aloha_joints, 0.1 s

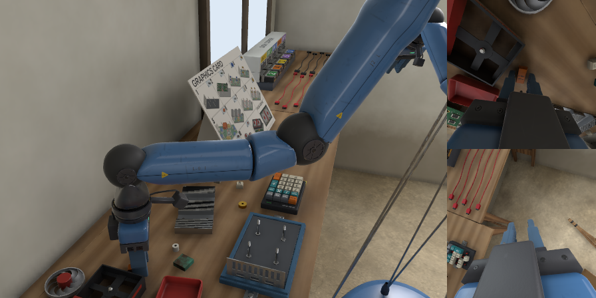R joints 29 -8 138 0 -95 0, 411 -398 191, 50 -27 -82, -48 -88 0, 28. L joints 65 25 69 0 -94 -5, 296 674 17, 0 0 -100, 87 -50 0, 28. Torso joints 702. Base. Camera -238 895 564, 69 -56 -47, -63 -78 0
[1.131, 0.441, 1.204, -0.001, -1.648, -0.084, 0.30, 0.506, -0.146, 2.410, 0.004, -1.662, -0.007, 0.29, 0.702, 0.000, 0.000, 0.000]

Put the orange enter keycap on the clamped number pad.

[1.130, 0.441, 1.202, -0.001, -1.646, -0.083, 0.14, 0.505, -0.146, 2.409, 0.004, -1.662, -0.007, 0.29, 0.702, 0.000, 0.000, 0.000]
